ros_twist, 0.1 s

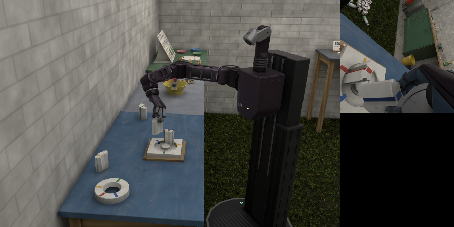R 542 -131 159, 35 17 -92, -48 87 -3, 22, tips 13 26 105, 19 60 106, 4 61 105, -8 34 55, -18 33 50. Base. Camera 1091 1232 807, -38 -84 -39, -91 41 0

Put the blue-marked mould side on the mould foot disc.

twist: {linear: {x: -0.009, y: 0.004, z: -0.147}, angular: {x: 0.00, y: 0.00, z: 0.00}}
gripper: {position: 0.007}
thumb: {thumb_x: 0.000, thumb_y: 0.000, thumb_z: 0.000}
index: {index_x: 0.000, index_y: 0.000, index_z: 0.000}
middle: {middle_x: 0.000, middle_y: 0.000, middle_z: 0.000}
ring: {ring_x: 0.000, ring_y: 0.000, ring_z: 0.000}
little: {little_x: 0.000, little_y: 0.000, little_z: 0.000}
cmd_vel: {linear: {x: 0.000, y: 0.000}, angular: {z: 0.00}}
